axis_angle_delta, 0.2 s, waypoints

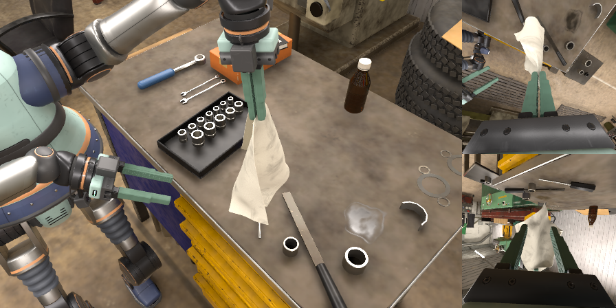R 384 193 1046, 59 72 -37, -77 63 0, 44. L 492 339 1228, 14 2 -99, 82 56 13, 3. Camera 843 4 1651, -53 42 -73, 65 76 -4

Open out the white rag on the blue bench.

right position: 1.7 2.2 1.5; rotation: 0.08 -0.13 0.99 4.6
left position: 1.1 -2.5 0.0; rotation: 0.15 -0.02 -0.99 4.7; gripper: 0.0
